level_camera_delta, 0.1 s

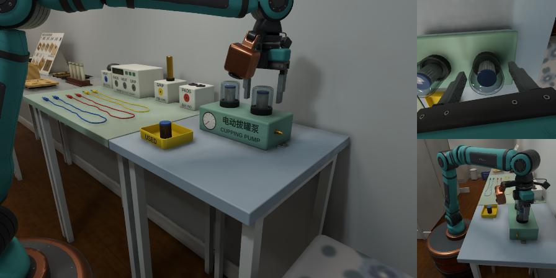R 145 154 714, 0 100 0, 84 0 -55, 80. Camera 275, 0 36 93, 100 -1 0

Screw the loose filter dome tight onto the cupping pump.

R500463500499464499518
